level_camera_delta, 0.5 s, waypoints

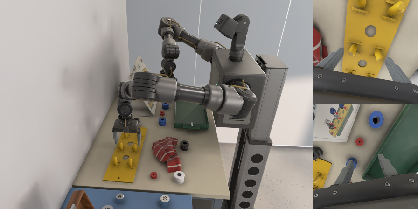R 66 707 1328, 0 100 -1, 82 1 58, 62. L -145 779 990, 1 100 0, -99 1 12, 106. Base. Camera 838, 0 49 87, 100 0 0

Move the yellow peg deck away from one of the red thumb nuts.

R500500500 L500534500500500501500
